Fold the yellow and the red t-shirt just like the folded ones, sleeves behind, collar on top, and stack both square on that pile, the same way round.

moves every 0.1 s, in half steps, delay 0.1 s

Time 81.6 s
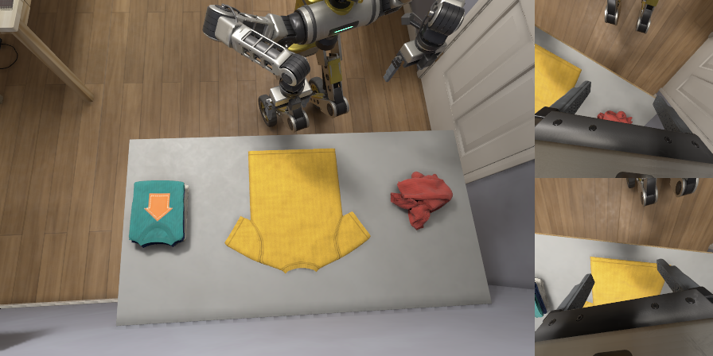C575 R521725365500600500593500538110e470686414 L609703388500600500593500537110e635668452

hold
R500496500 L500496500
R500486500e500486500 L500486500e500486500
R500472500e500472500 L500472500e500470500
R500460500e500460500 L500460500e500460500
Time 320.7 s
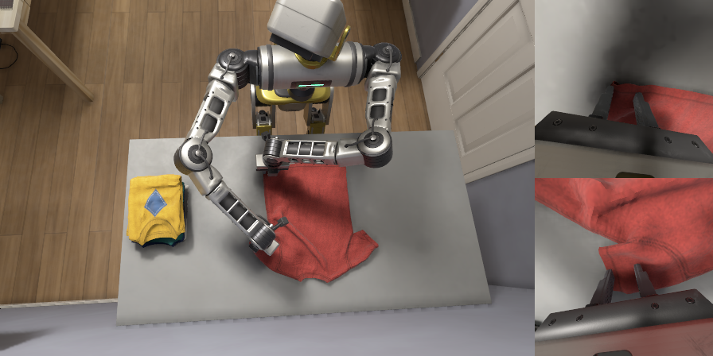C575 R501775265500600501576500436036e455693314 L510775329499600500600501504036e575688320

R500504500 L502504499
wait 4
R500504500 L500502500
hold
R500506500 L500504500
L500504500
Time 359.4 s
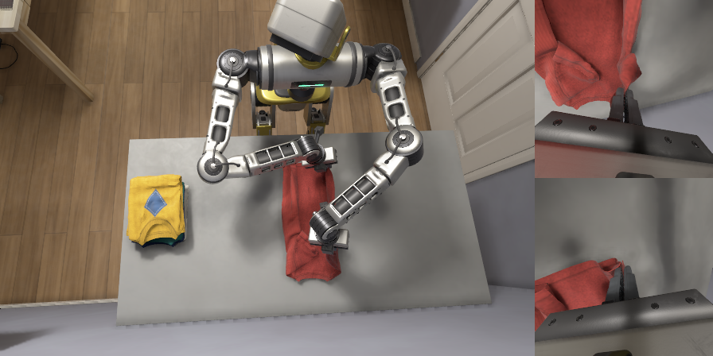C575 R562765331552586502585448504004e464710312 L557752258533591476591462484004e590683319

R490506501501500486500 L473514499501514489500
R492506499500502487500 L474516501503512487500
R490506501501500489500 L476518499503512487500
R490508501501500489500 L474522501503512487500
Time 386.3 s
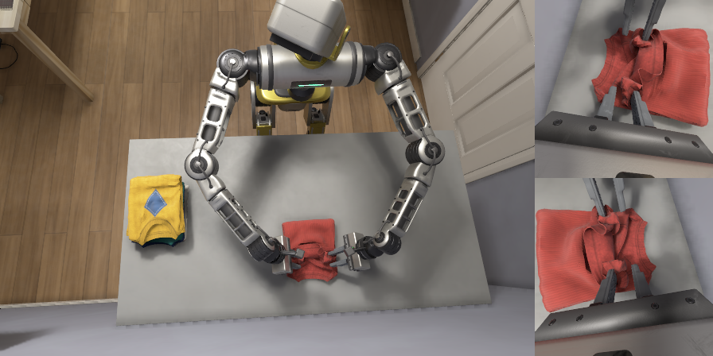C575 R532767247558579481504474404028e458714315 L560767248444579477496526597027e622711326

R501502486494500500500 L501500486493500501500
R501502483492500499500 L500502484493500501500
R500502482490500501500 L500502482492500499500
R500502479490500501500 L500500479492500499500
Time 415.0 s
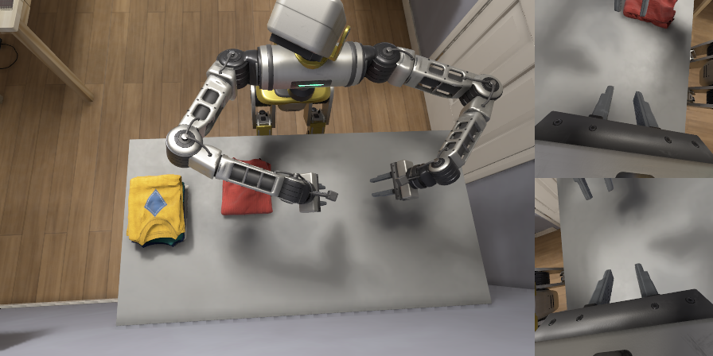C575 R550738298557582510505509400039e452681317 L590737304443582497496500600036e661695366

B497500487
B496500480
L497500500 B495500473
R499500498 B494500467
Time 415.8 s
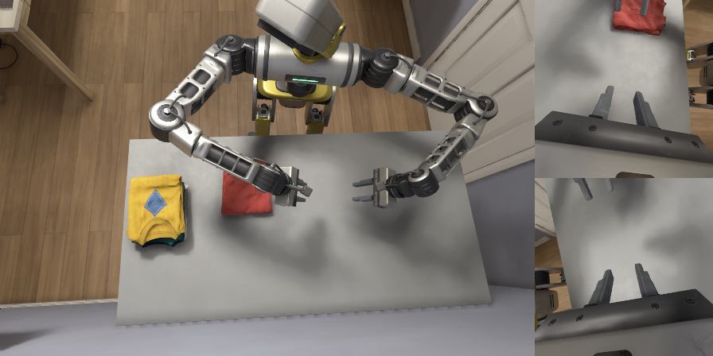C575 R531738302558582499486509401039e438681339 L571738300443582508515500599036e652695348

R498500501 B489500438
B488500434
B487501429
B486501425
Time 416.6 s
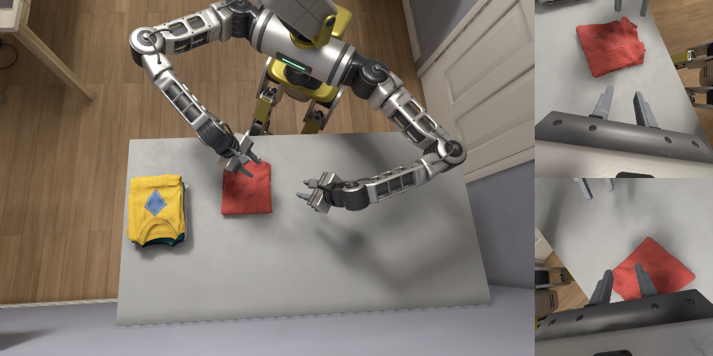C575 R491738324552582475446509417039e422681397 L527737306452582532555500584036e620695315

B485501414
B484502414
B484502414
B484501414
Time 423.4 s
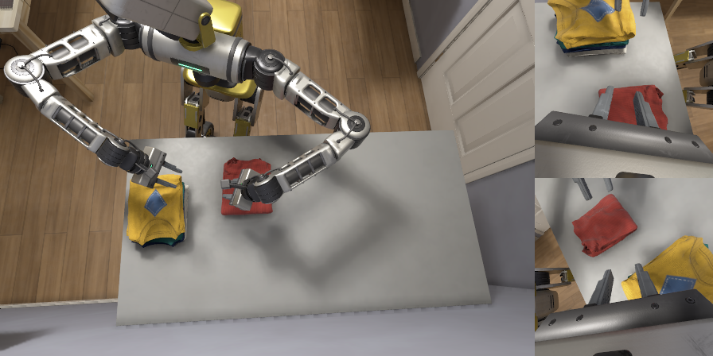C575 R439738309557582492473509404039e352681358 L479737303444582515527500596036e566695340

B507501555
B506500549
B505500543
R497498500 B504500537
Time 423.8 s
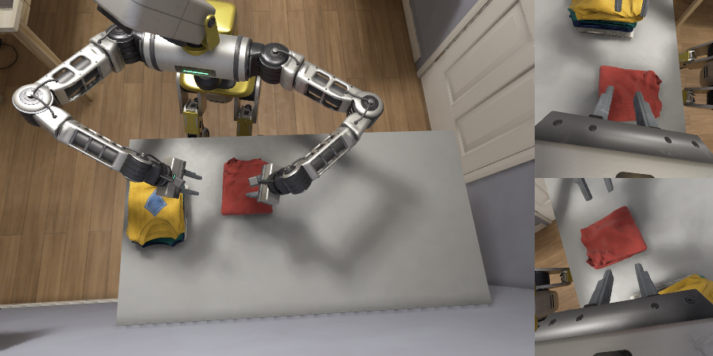C575 R454738305558582500488509401039e361681340 L494737305443582507512500599036e575695354

B504500530
B503500522
R498500501 B502500515
R498500501 L499500498500502500500 B501500508
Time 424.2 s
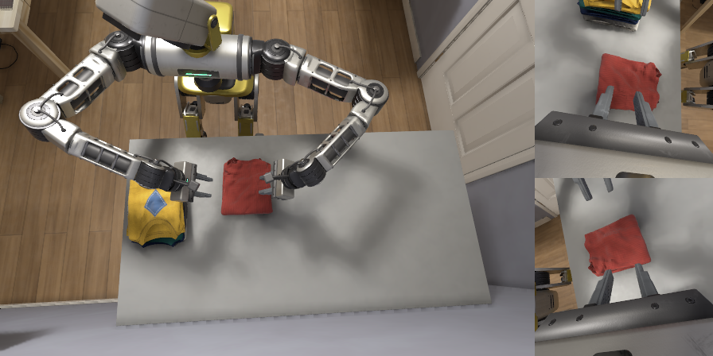C575 R461738304557582504495509401039e365681333 L502738306443582503505500600036e578695362

hold
hold
hold
R500500500
hold
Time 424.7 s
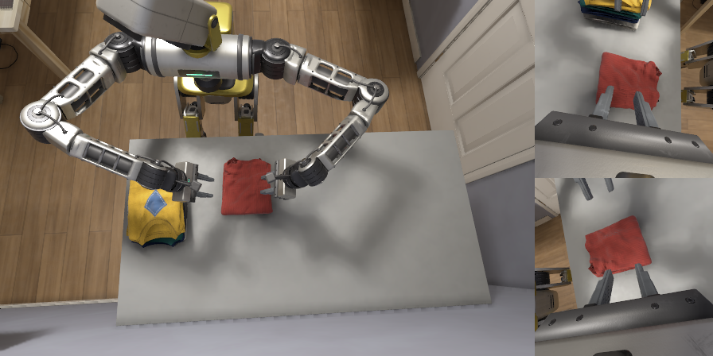C575 R462738304557582504495509400039e366681332 L502737306443582503505500600036e578695362

hold
R508504494 L502506493503498500500
R517512486503498500500 L503512485504498499500
R526520478506496500500 L503520476507496499500
R532528473506494500500 L503526469510496499500
R537536469506494500500 L503536466513494500500
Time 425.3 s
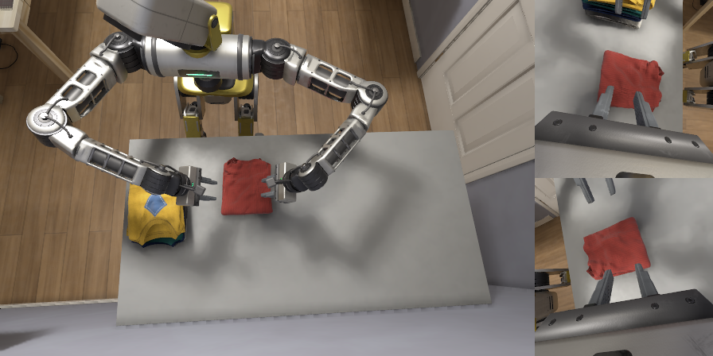C575 R466740301557582508497511401039e372685328 L503740303443582505503496600036e576696357

R535542468507494499500 L504544465514492501500
R530548470507494499500 L505548469514492501500
R522550476507494499500 L504550473513492500500
R513552481507494499500 L502552480513494500500
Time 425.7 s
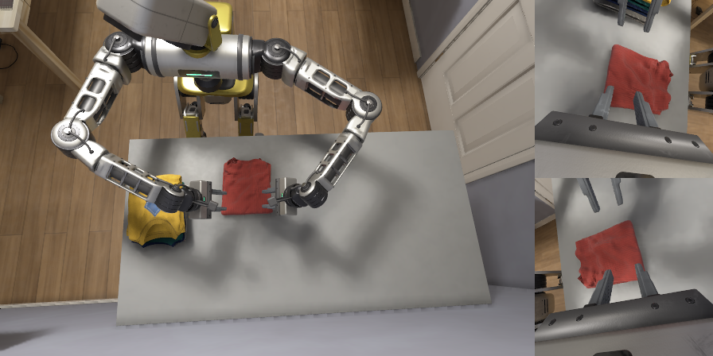C575 R473750294557581515502517401039e382694324 L503750296442581511498486599036e572700351

R507554486507496499500 L500552484512496498500
R502552490507498499500 L501552489510498499500
R501548492506500500500 L502548493507498499500
R500538494504500502500 L502540496
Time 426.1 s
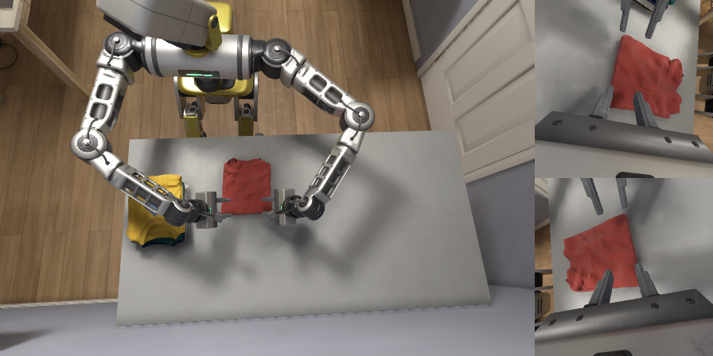C575 R474761291557580521505522403039e387702323 L504761293442580516496477597036e568704347

R500528500503500500500 L499528498503500500500
R500514500 L500514500
R499504498
R500500500
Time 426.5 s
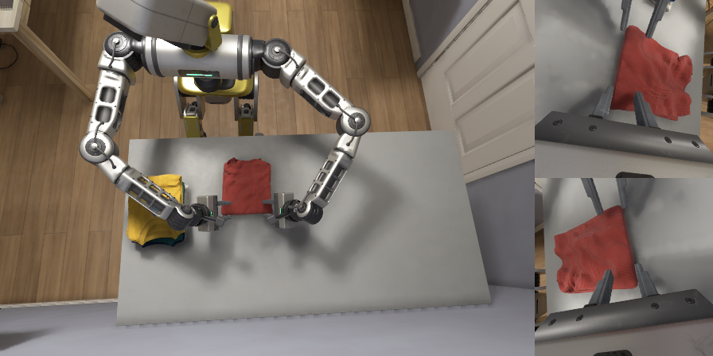C575 R474766291557579522505524403039e388705323 L504766292442579517496475597036e567706346

hold
R500502500 L500502500
R500510500501500502500 L500508500
R500518500 L500518500
R500522500 L499522498
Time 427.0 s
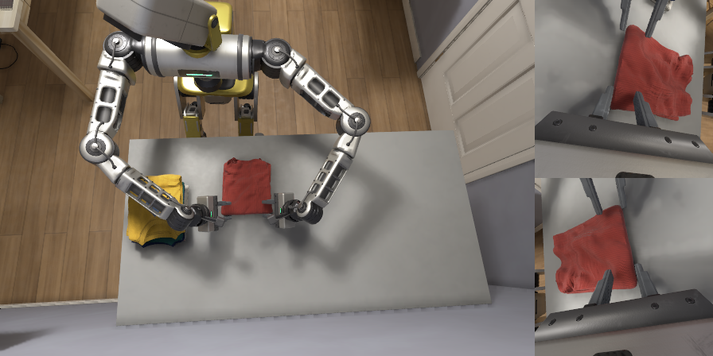C575 R474767291556580523505524403039e389706323 L504767292442579517495476597036e567707346

R500522500 L500522500e496502495
R500522500 L500520500
R500520500 L500520500
R500512500 L500514500
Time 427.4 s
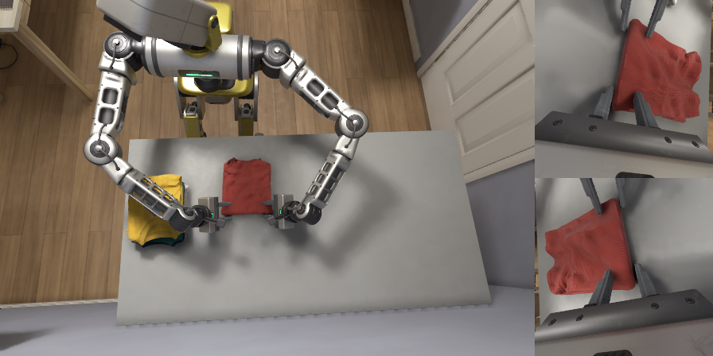C575 R474772291556580523505524403039e390709323 L504772292442579517496476597036e566708345

hold
L500500500
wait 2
L500502500
R500502500 L500504500
R500504500 L500506500
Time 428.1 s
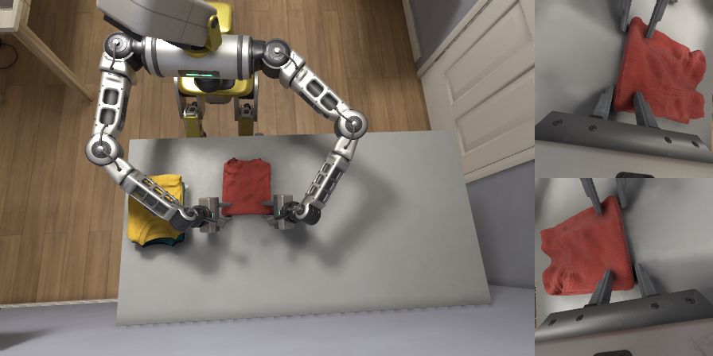C575 R474773291556580523505524403039e390709323 L504773292442579517495476597036e566708345

L500506500
R500504500
R500506503 L500504503
R500506506501500502493 L501504504500500500496
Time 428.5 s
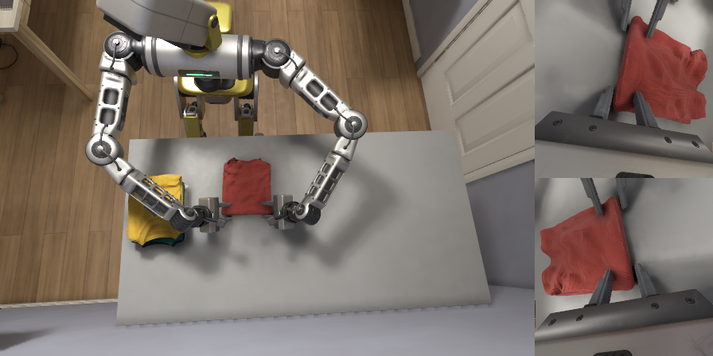C575 R474773291556580522505524403039e390709323 L504773292442579517495476597036e566708345

L500506506
R499504508501500502487 L500504506500500500493
R501504507 L499504508
R500502506500500500493 L500504506500500500493
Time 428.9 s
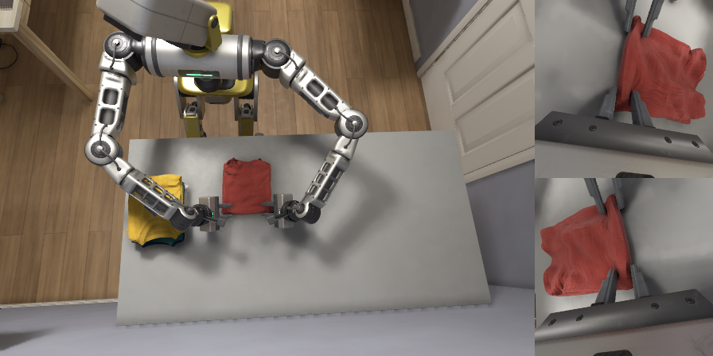C575 R474773292556580522504524403025e389709323 L504774294442579517495476597025e567708346

R500504506 L500506506
R500506506500500500493 L500506506500500500493
R500506506 L500506506
R500506506501500502494 L500506506502500499494
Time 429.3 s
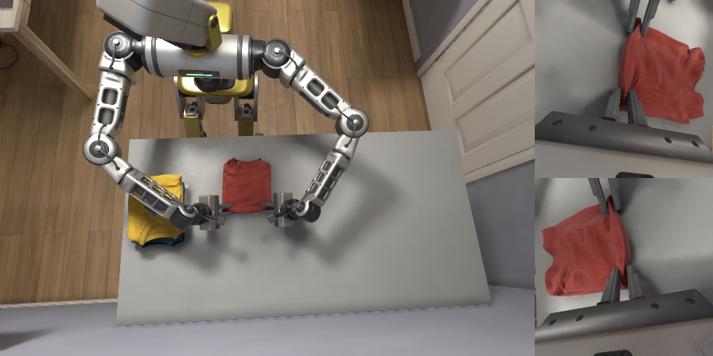C575 R474773293557579522504524403013e388709324 L503774294441579516495476597013e567708346

R500506506 L501506507
R500510506 L502510506
R498508504 L501510504
hold
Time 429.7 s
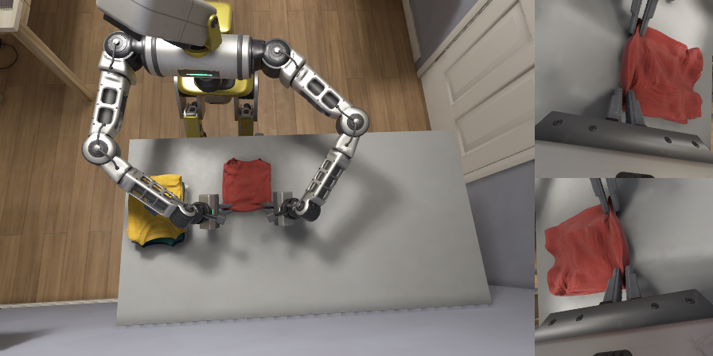C575 R474773294557579522504525403008e388709324 L503773295441579517495476597008e568708347

L501508502
hold
R501506502
L503506503
hold
hold
L501508502
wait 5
R498508501
hold
hold
L501510502
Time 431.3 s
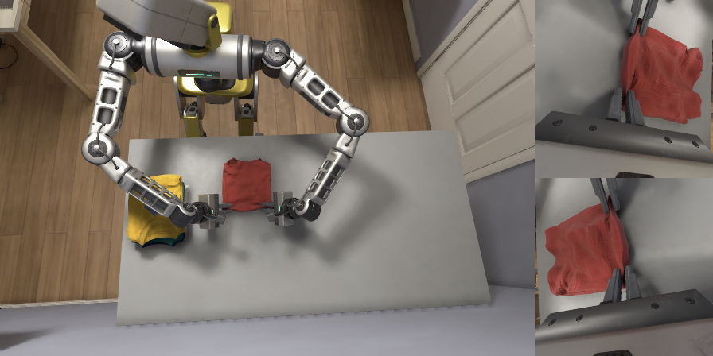C575 R474773294556579522504525403008e388709324 L503773295441579517495476597008e568708347

L501508502
hold
hold
hold
hold
L501510502
hold
hold
hold
L501508502
hold
hold
hold
hold
hold
hold
hold
L501510502
hold
hold
hold
hold
L501508502
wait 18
R501500502 L501502504499502498500
R500492503498498501500 L502492506
R501480504496498501500 L502478506497500497500
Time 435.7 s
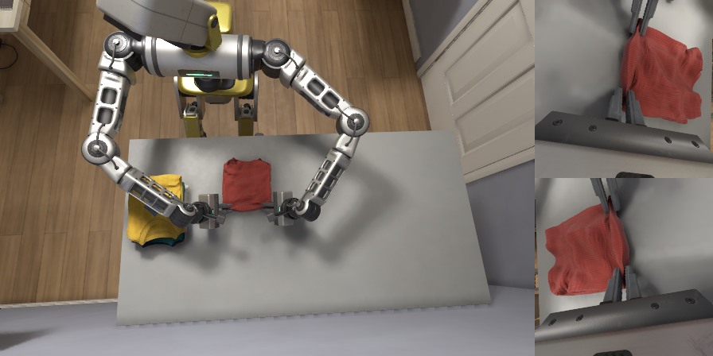C575 R474772294556580523504525403008e387708324 L503773295442579517496477597008e568708347

R500466506494500500500 L501464507496500498500
R499454508493500498500 L501452510493500498500
R499450511492500499500 L500448513492500499500
R500448513490500501500 L499446514490500501500
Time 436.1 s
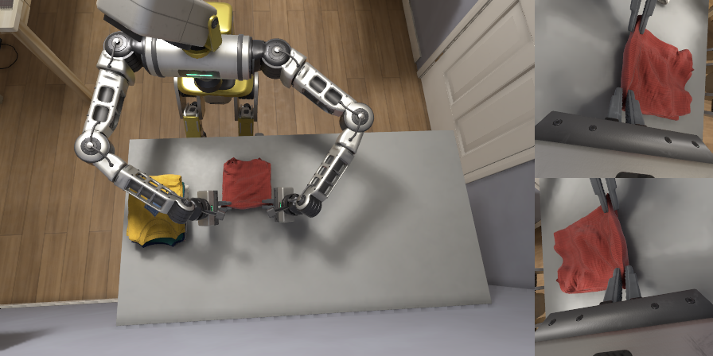C575 R474765296556580519505520402008e383702324 L504765297443581514496480598008e572704351

R500446516490500501500 L499448514490500501500
R499446517490500498500 L499448514492500499500
R499448517490500498500 L499448517492500499500
R500448518489500499500 L498448520489500499500
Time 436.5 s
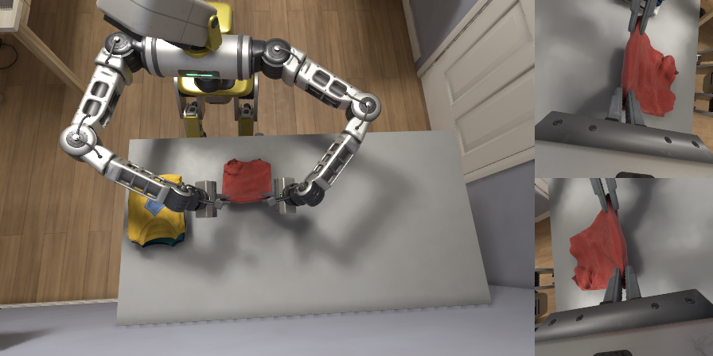C575 R473753299557581513505513401008e379693325 L503753300443582508496487599008e575700356

R500448521487500500500 L500448521487500500500
R498448523487500500500e488450510 L499448524487500500500
R500450521489500499500e489452512 L500450521489500499500
R500448516489500499500 L500448516489502499500
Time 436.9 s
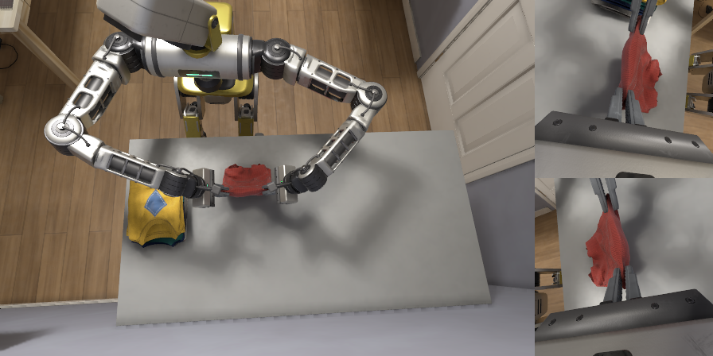C575 R473742303557582505504503400008e376683327 L503742305443582500495497600008e579697363

R499448511489500499500 L499448511489502499500
R501444504489498499500 L498446504487500500500
R500444500487498500500 L500446500487500500500
R500444497487500500500 L500444497489500499500e502480509
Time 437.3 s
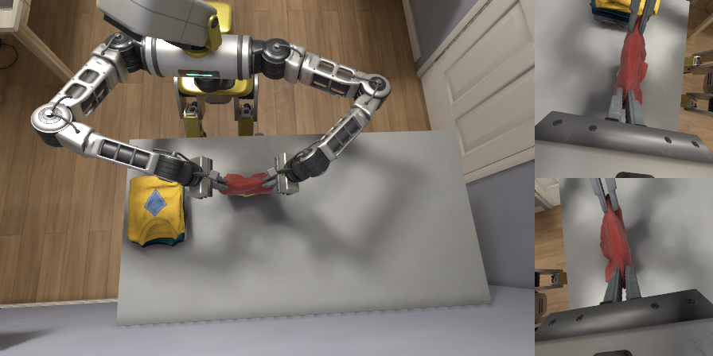C575 R473731305557582499505495400008e374676330 L503731307444582493496506600007e580695366

R499444496489500499500 L499442496489500499500
R499444496489500499500 L499442496487500500500
R500444494487500500500 L500444494487500500500
R502446493487500500500e500466513 L501448492489500499500
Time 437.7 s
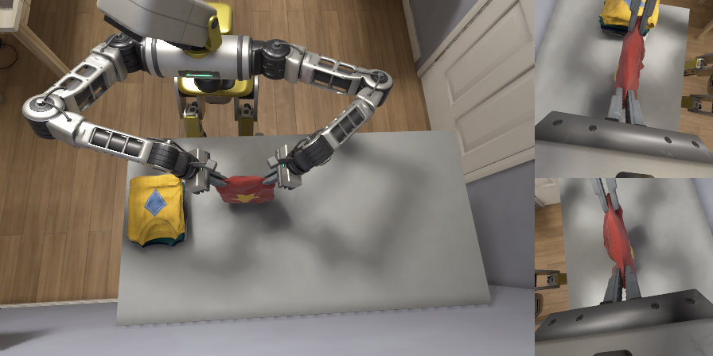C575 R473719305558581491505486401007e373670333 L503719306444581485496515599007e580691367

R501448486489500499500e502470512 L500448487490500501500
R502450477489500499500 L500450479490500501500
R501452470489500499500 L501452470489500499500
R501458467489500499500 L501458467489500499500
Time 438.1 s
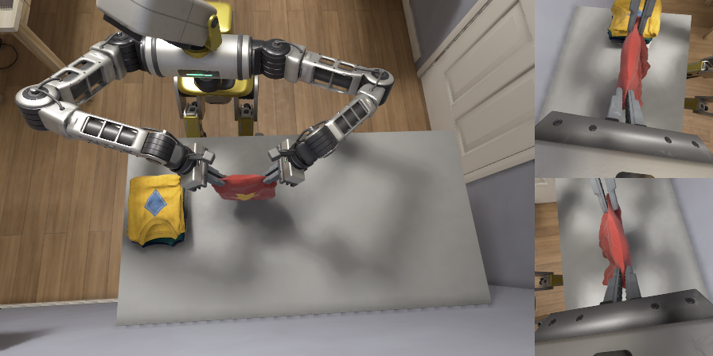C575 R474707301558580484505477403007e374665335 L503708303444580479496523597007e579688364

R501464467492500499500 L501464467490500501500
R502474475494500500500 L501474473493500501500
R500482482494500500500 L502482480494500500500
R499492490 L501490492
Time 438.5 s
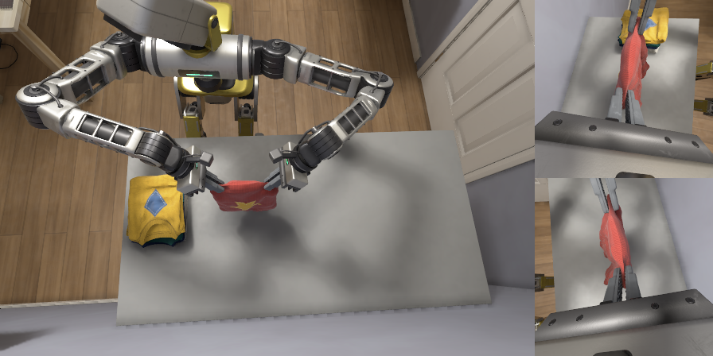C575 R474701295558579480505472404007e376664335 L504701297444579474496528596007e577686361

R500496497
L500500500
hold
hold
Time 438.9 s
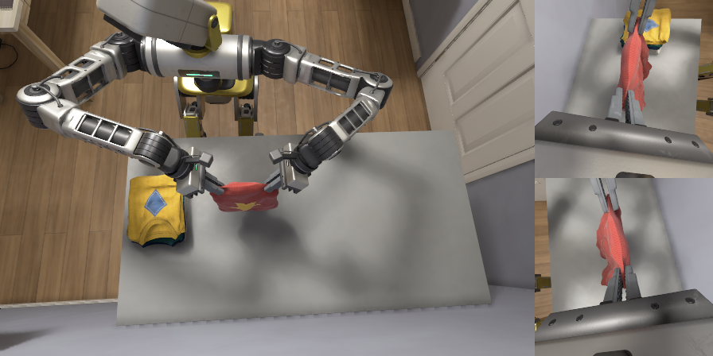C575 R474700294558579479505471405007e376663335 L504700296444579473496529595007e577686361

hold
hold
hold
hold
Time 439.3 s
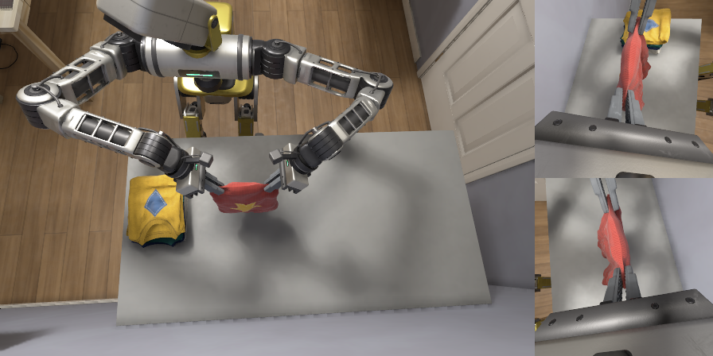C575 R474700294558579479505471405007e376663335 L504700296444579473496529595007e577686361

hold
hold
hold
hold
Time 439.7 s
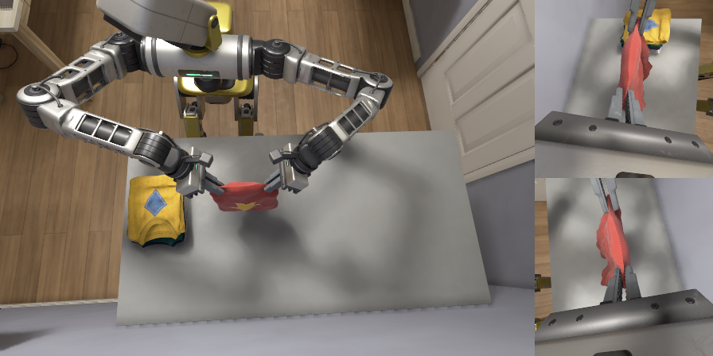C575 R474700294558579479505471405007e376663335 L504700296444579473496529595007e577686361

hold
hold
hold
hold
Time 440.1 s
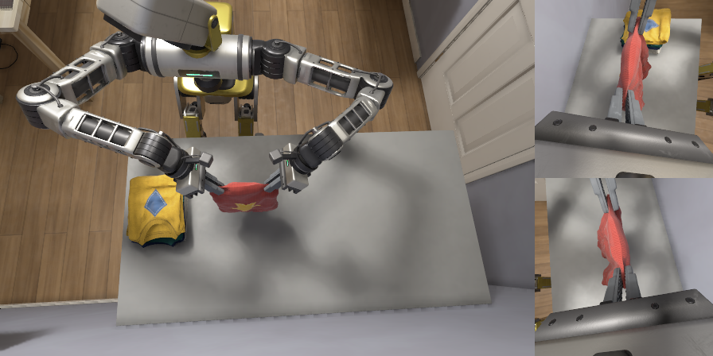C575 R474700294558579479505471405007e376664335 L504700296444579473496529595007e577686361

hold
hold
hold
hold
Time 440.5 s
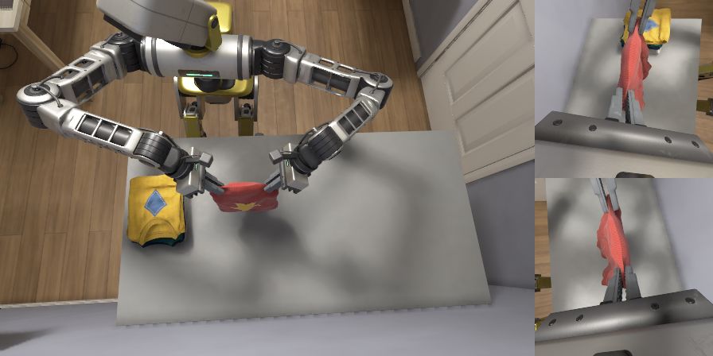C575 R474700294558579479505471405007e376664335 L504700296444579473496529595007e577686361

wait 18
R495500494 L495500494
R488498486 L488498486
R479496476497500500500 L479496476497500500500
R473494468 L474496467
R468494462496500498500 L468494462496500501500
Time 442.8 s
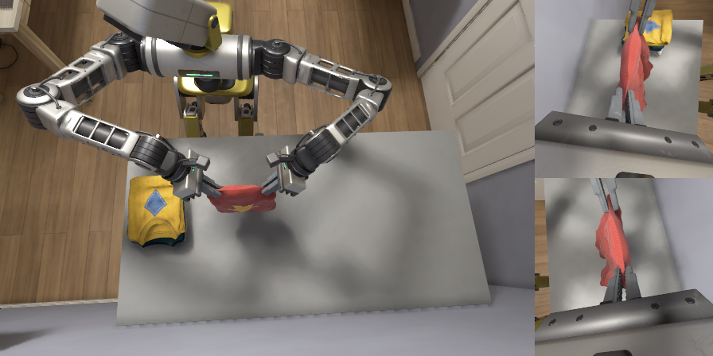C575 R471699291558578478505470405007e374665334 L501699292444578472496531595007e574685356

R462494458496502498500 L462494458496500501500
R460496458494502500500 L460494458494500500500
R459494461494500500500 L458496459494500500500
R458496462494500500500 L459496461494500500500
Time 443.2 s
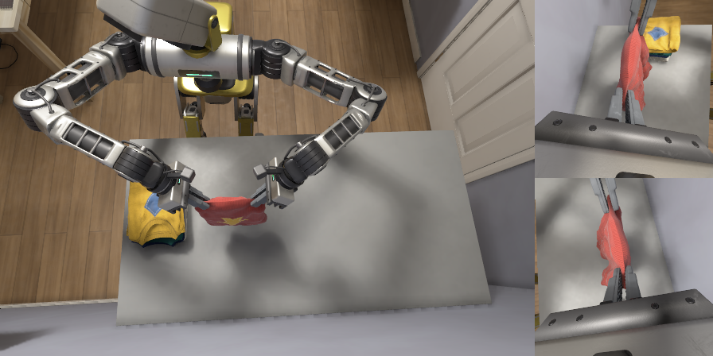C575 R463698282558577475504467406007e370668335 L493698283444578470496533594007e568683348

R458498462 L458496462496500501500
R456500464497500500500 L456498464496500501500
R456500466497500500500 L455500465
R453500466497500500500 L455500468497498500500
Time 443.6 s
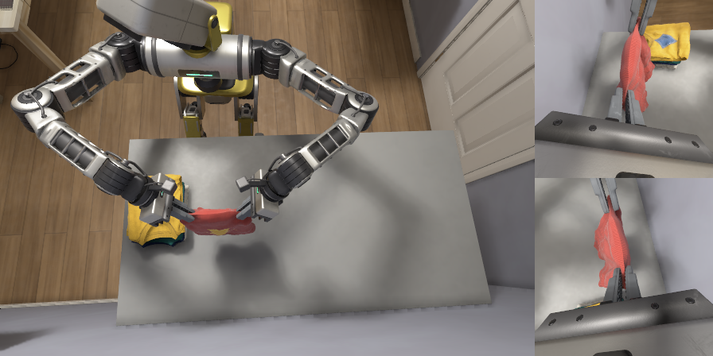C575 R454698274559576473504464407007e367671335 L483698275444577468496536593007e560681340

R452500467497500500500 L453500469497498500500
R452500467497500500500e487504506 L452500467497500500500
R450500469 L452500467497500500500
R450500469497502500500 L450500469496500501500
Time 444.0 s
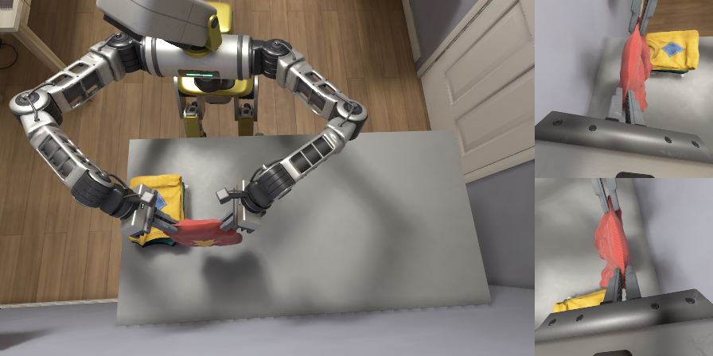C575 R443698267559576472504463407007e364673336 L473698268444576467496537593007e551680333

R450502472 L450502472
R448502473497500500500 L448502473497500500500e455488478
R448500473496500501500 L448500473497500500500
R448502476 L448498476497500500500
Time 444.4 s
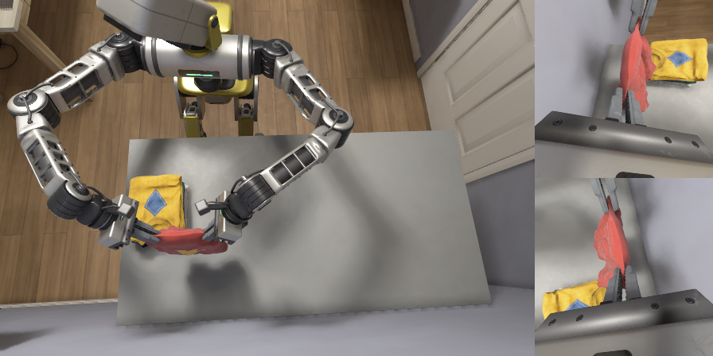C575 R433698261559575470503461408007e362675336 L462698262444576466496539592007e541678328

R448502476 L449502477497500500500
R448504478497500500500 L448504478
R448502481 L448504481497500500500
R446504483 L446504483
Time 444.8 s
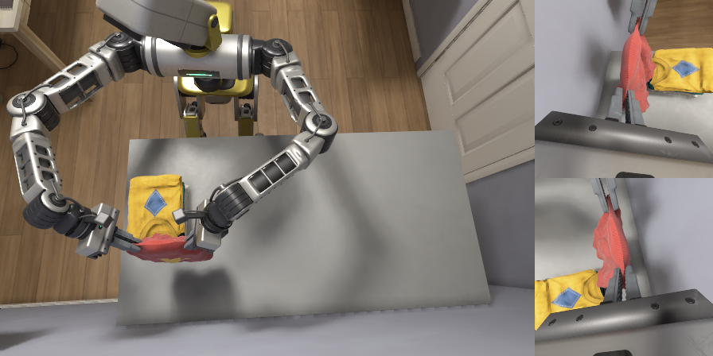C575 R421699256559575469504459409007e360677337 L451699257444575465496540592007e531677324

R446506483 L446504483
R446508485 L445506484497498500500
R446508485497500500500 L446508485
R451508489 L451506489498500501500
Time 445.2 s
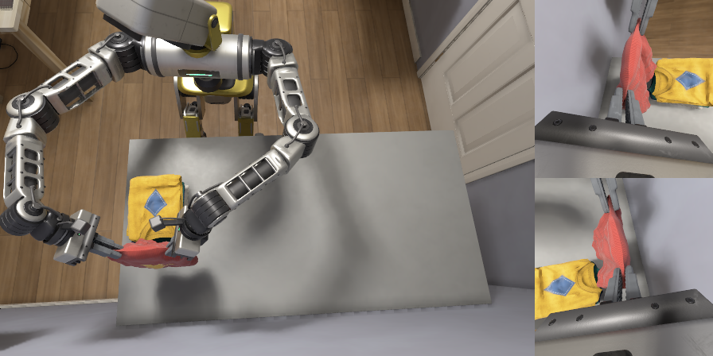C575 R410700253559575469504459409007e358680337 L439700254445575463496541591007e519677322

R457506489 L458506491
R468504493 L468506493498500501500
R476504497 L476504497
hold
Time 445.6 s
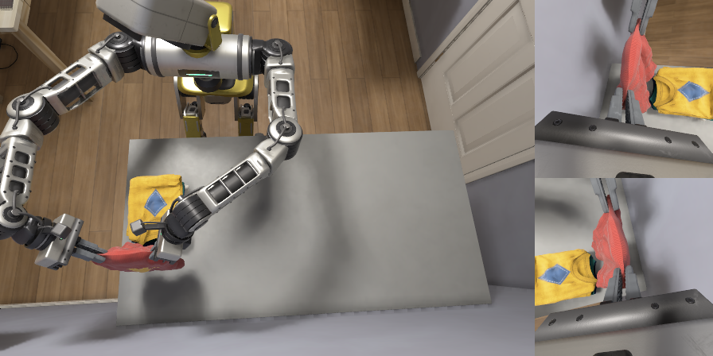C575 R402701251559574468504458409007e358681337 L431702252444574463496542591007e511678321

L497500500
hold
hold
hold
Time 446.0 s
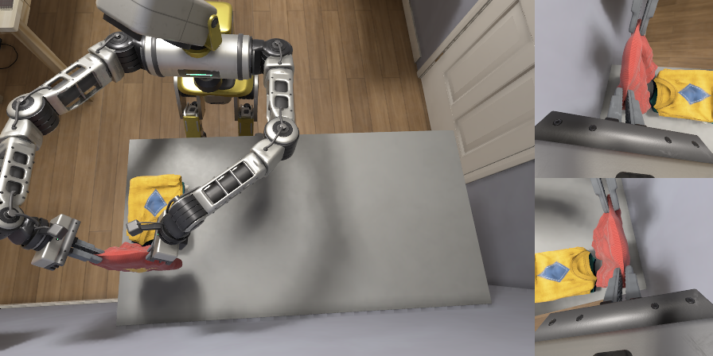C575 R401702251559574468504458409007e358681337 L430702252444574463496542591007e511678321

hold
hold
hold
hold
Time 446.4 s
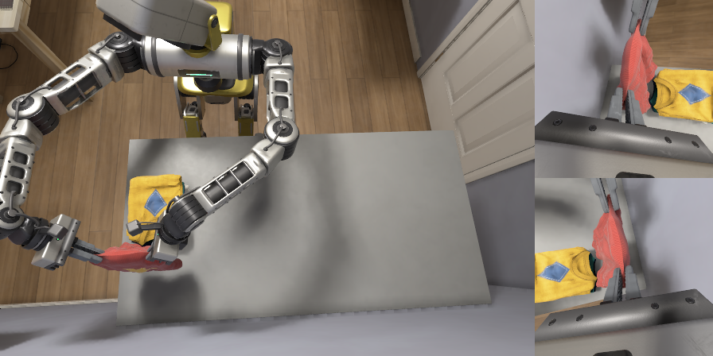C575 R401702251559574468504458409007e358681337 L430702252444574463496542591007e511678321

hold
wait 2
R499506498 L500506500
R499514498 L500514500
R498524501 L500526500
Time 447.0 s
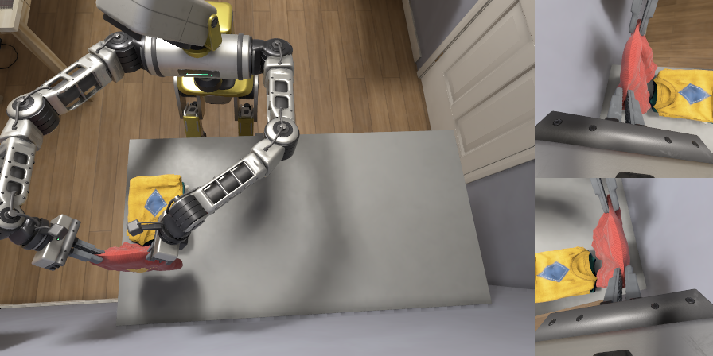C575 R401703251559574468504458409007e357681337 L430703252444574463496542591007e512679321

R498532501 L498532501
R498536501 L498534501
R500536503498498501500 L500534503499500498500
R499532508 L501532507
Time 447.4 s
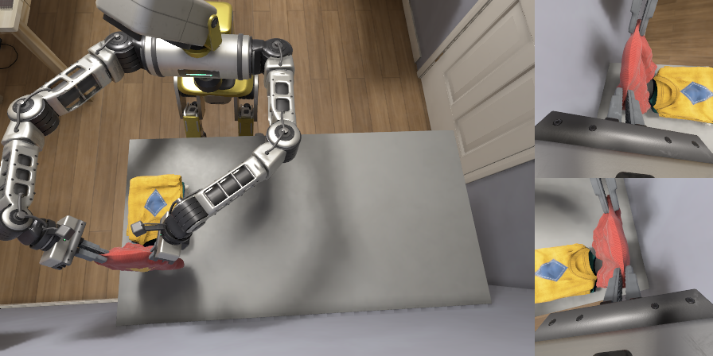C575 R400710251559574468504458409007e355685338 L430710252445574463496542591007e513682321

R500528516497500500500 L499528517
R499522527 L499524527497500500500
R498518535497500500500 L498518535
R499512540e464500535 L499512540497500500500
